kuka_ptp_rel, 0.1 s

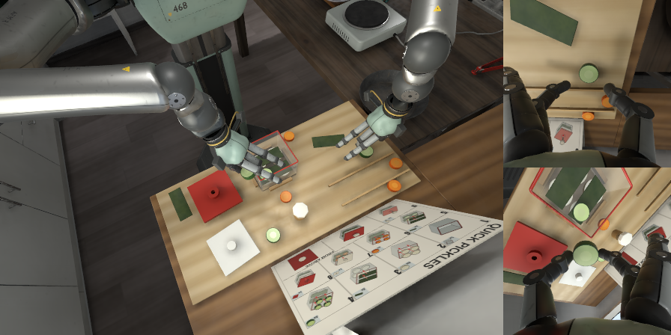R joints 101 36 -108 121 -61 -10 127, 489 -76 161, 22 23 -95, 66 68 32, 37, tips 0 -30 145, 23 92 138, 0 24 146, -23 96 135. L joints 103 43 -127 93 -60 10 44, 548 301 81, -2 -4 -100, 8 100 -5, 52, tips 0 36 145, 23 -100 131, 0 -34 147, -23 -100 131. Torso joints 805. Base. Camera 777 -138 761, -43 11 -90, 44 89 -10

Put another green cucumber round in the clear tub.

R: PTP_REL {A1 -1.25, A2 -2.78, A3 0.17, A4 -0.14, A5 0.76, A6 -2.69, A7 2.35}
R: GRIP(22.0)
R: SET_index({index_x 0.0, index_y -1.0, index_z 0.4})
L: PTP_REL {A1 0.09, A2 0.01, A3 0.02, A4 0.04, A5 -0.08, A6 0.05, A7 0.01}
L: GRIP(52.2)
SET_torso({t1 -0.8})
